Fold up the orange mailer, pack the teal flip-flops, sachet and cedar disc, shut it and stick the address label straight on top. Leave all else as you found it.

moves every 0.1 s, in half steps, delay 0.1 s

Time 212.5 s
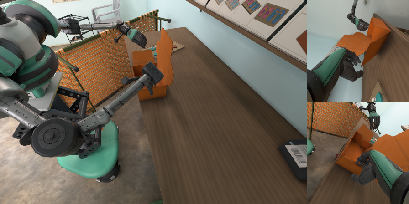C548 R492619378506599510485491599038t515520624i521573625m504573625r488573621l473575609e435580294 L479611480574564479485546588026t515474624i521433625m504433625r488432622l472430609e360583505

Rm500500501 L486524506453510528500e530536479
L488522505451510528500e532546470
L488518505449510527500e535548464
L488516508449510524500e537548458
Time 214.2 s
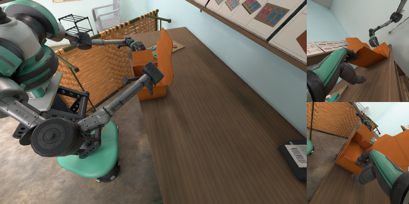C548 R492619378506599510485491599038t515520624i521573625m504573625r488573621l473575609e435580294 L472626477544553428476585547073t515497624i521409626m504409626r488410622l472407608e377602489

L506484478500510500500t500512498i500491499m500487499r500486499l500490495
L507480477501510499500t500507499i500494499r500492500
L509480475501512501500i500496499m500497500
L510480474504512504500r500499500
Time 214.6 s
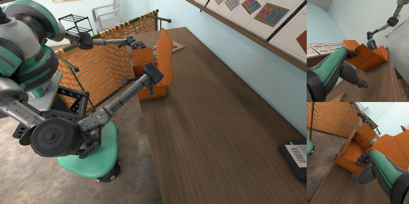C548 R492619378506599510485491599038t515520624i521573625m504573625r488573621l473575609e435580294 L472622473538553425480585549096t515512623i521396625m504394625r488394622l472397603e379601488

L513482471507510504500
L512484468509510502500
L512480463509510502500e507490504
L513480455509510502500e507490504
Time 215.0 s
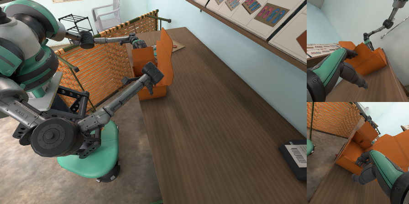C548 R492619378506599510485491599038t515520624i521573625m504573625r488573621l473575609e435580294 L474618466531558425482581555096t515512623i521395624m504393626r488393622l472396602e382600488

L516482452509508502500
Ri501500501m500501501 L516486450507508504500
L513492450507504504500i500499500
L513496453509502502500
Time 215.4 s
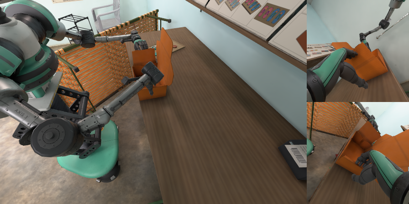C548 R492619378506599510485491599038t515520624i521573626m504573625r488573621l473575609e435580294 L476615455525563427484577561096t515512623i521395624m504393626r488393622l472396602e384599488

L512500457509500502500
L511502461509500502500
L507506468511500502500
L506508476513500504500
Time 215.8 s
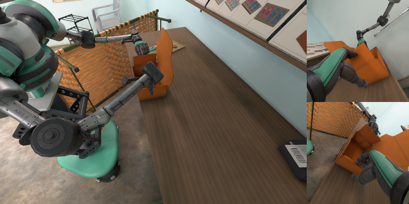C548 R492619378506599510485491599038t515520624i521573626m504573626r488573621l473575609e435580294 L478615447523569431483573567096t515512623i521395625m504394626r488393622l472396602e385599487

Ri500500499 L505510483513500504500
L505508486513500504500
L504504490m501499499
hold
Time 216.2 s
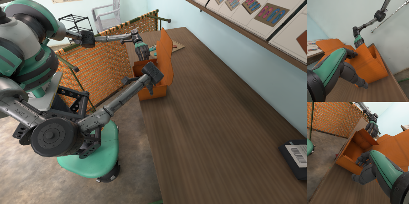C548 R492619378506599510485491599038t515520624i521573625m504573625r488573621l473575609e435580294 L479617443522575438481566573096t515512623i521395625m503394625r488393622l472396602e385599488

Ri500500501m499501501
Lm501500500
Lm501500501
hold
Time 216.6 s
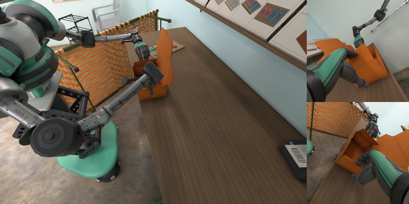C548 R492619378506599510485491599039t515520624i521574625m504574625r488573621l473575609e435580294 L479617443522575438481566573096t515512623i521395625m504394625r488393622l472396602e385598488

hold
hold
hold
Ri500499500
hold
Rm500500501 Lm500499500
Rm501500501
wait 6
L504508493507500501500
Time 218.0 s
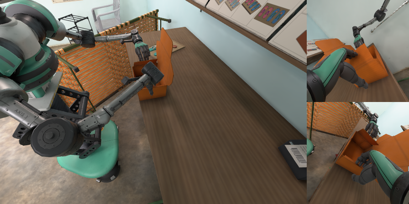C548 R492619378506599510485491599038t515520624i521573625m504573625r488573621l473575609e435580294 L479617443522575438481566573096t515512623i521395625m504393625r488393622l472396602e385598488

L505512486513500504500
Ri500499501 L503516484514500505500e503490508
L504518487514500505500
L504522490513500504500m500501500
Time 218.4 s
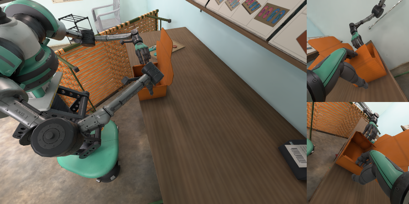C548 R492619378506599510485491599038t515520624i521573626m504573625r488573621l473575609e435580294 L479620441520580444479559578096t515512623i521395625m504393625r488393622l472396602e385597488

Ri500499500 L504522493511500502500
L503516494
hold
Lm500501501
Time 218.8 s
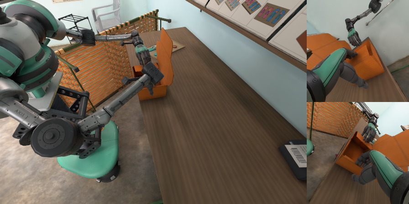C548 R492619378506599510485491599038t515520624i521573626m504573626r488573621l473575609e435580294 L479623440519584449479554581096t515512623i521395624m504393625r488393622l472396602e386597488

hold
Rm500501500 L504502498t500492501i500503501m500504500r500503500l500502501
L508500488504500498500t500487502i500509501m500509500r500509500l500506503
L513500477508500494500t500485501i500512501m500512500r500512500l500508504
L515498471510498492500t500487500i500512500m500512500r500512500
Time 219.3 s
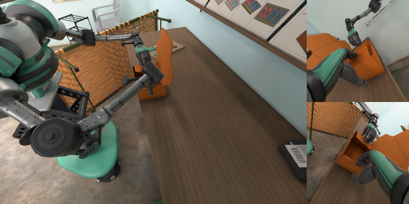C548 R492619378506599510485491599038t515520624i521573626m504573625r488573621l473575609e435580294 L480623439520584450479554582093t515505624i521398625m504397625r488397622l472399604e386597488

L517498472512498492500t500489500i500511500m500512500r500512500l500505502
L512504481517498493500t500495500i500496500m500512500r500512500l500508503
L507510493522496493500t500495500i500501500m500499500r500504500
L505514497527494494500t500490500i500503500m500497500
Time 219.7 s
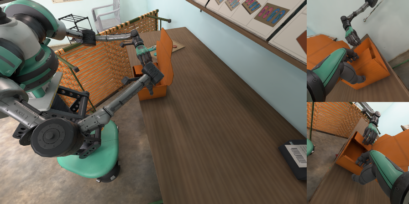C548 R492619377506599510485491599039t515520624i521574626m504574625r488573621l473575609e435580294 L482623434525587458481547586067t515492624i521410626m504412626r488414622l472407608e387597488

L507514498527494494500t500491500m500497500
L505514497527496494500i500505500m500501500l500501500
L505514497525496496500i499505500r500501500l500502500
L507512498515498498500t499495499i499505500m500502499r500502500
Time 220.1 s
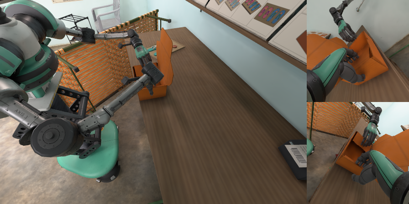C548 R492619377506599510486491599039t515520624i521574626m504574625r488573621l473575609e435580294 L483625434531592477479530593062t516487625i522410625m504410625r488414622l472412609e387594490

Lt499494499i499505500m500502499r500503500l500502500
Ri500498499 Lm500502500l500502500
Lt500494499i500505500m500502500r500502500l500502500
Ri500498500m500500501 Lt500494500
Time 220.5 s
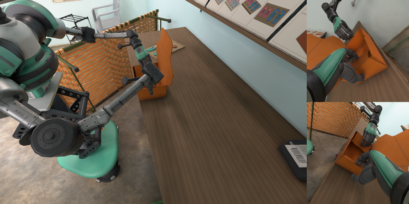C548 R492619377506599510486491599039t515520624i521573625m504573625r488573621l473575609e435580294 L483626435532593484479524595058t515485624i521413625m504412625r488416622l472415609e387593490

Lm500502500r500502500l500501500
L504504498501500499500
L506508503511498494500
Rm500501501 L509514508522498487500
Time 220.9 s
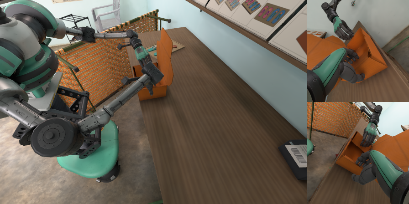C548 R492619378506599510485491599038t515520624i521573625m504573625r488573621l473575609e435580294 L483626435533593484479523595056t516485624i521413625m504415625r488418622l472416609e387593491

L509516511523498483500t500494499i499506500m500501500r500501500l500501500
L508516512520496481500i499506500m500502500r500502500l500502500e485492514
L505516512516496482500t500496499r500503500l500502500
Rm500501501 L502514513513498482500t500497500i500505500m500502500l500502500
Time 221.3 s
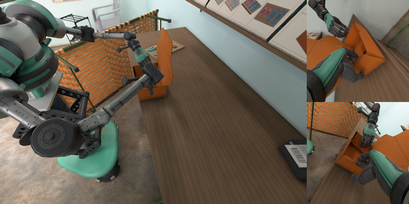C548 R492619377506599510485491599038t515520624i521573625m504573625r488573621l473575609e435580294 L485629437544590499479511597048t516479623i521416625m504416625r488419622l472418609e385592493

Ri501498500 L502516513509498484500t500497500m500502500r500502500l500502500
L503518511506498484500m500502500l500502500
L503516508t500497500i500504500m500502500r500502500l500502500
L503512503t500497500i500505500m500502500l500502500
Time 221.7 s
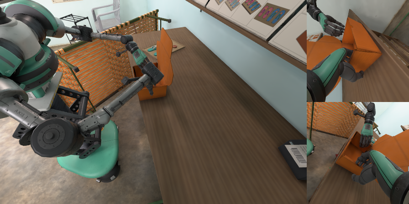C548 R492619377506599510485491599038t515520624i521573625m504573625r488573621l473575609e435580294 L486632440555583507478507597042t516476623i521419625m504418625r488422622l472420609e381592495

Lt500495500i500506500m500503500r500502500l500502500
L503504500t500495499i500506500m500503500r500503500l500502500
Lt500494499i500506500m500504500r500503500l500503500
Lt500493498i500507499m500504499r500503500l500503500
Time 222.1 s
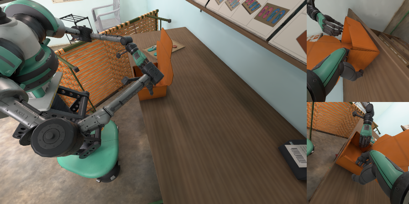C548 R492619378506599510485491599038t515520624i521573625m504573625r488573621l473575609e435580294 L486633440556583507478507597034t516471623i521423625m504421625r488424622l472423609e380593494

Lt500493499i500507499m500504500r500503500l500503500
Ri500498501 Lt500493499i500507499m500504500r500503500l500503500
Lt500494499i500507499m500504500r500503500l500503500
Rm499502501 Lt501492498i500508499m500504500r500503500l500503500
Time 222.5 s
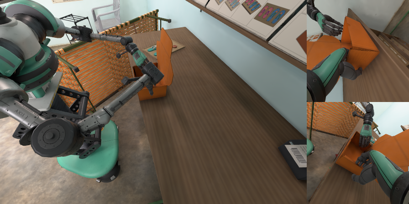C548 R492619378506599510485491599038t515520624i521573625m504573625r488573621l473575609e435580294 L486633440555583507478507597022t516464622i521428625m504426625r488428622l472426609e380593494

Lt501491497i500509498m500504499r500503500l500503500
L503500500t501489496i499510498m500504499
L501498499t501488496i499510498m500504499r500503499l500502500
Lt501487495i499511498r500503499
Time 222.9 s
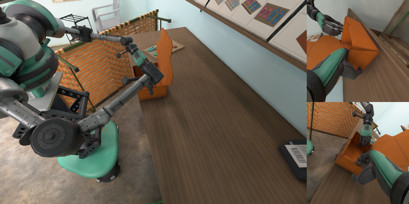C548 R492619377506599510485491599038t515520624i521573626m504573626r488573621l473575609e435580294 L486633440555583507478507597019t516463622i521429625m504429624r488431622l472430609e380593494

Lt501485494i500511498m500504499
Ri501499499 Lt502483493i500511497m500504499l500501500
Rm500502500 Lt502482493i500512497m500504499
Lt502482493m500504499l500501500
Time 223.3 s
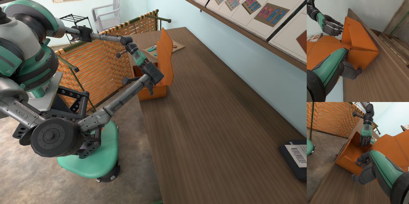C548 R492619377505599510485491599038t515520624i521573626m504573625r488573621l473575609e435580294 L486633440555583507478506597017t516462622i521431625m504431624r488432621l472431609e380593494

Rm500502501 Lt502481492i500512497m500504499r500503499
Lt502480491i499512497m500505499l500501500
Ri500499501 Lt502479491i499513497l500502500
Lt502478490m500505499
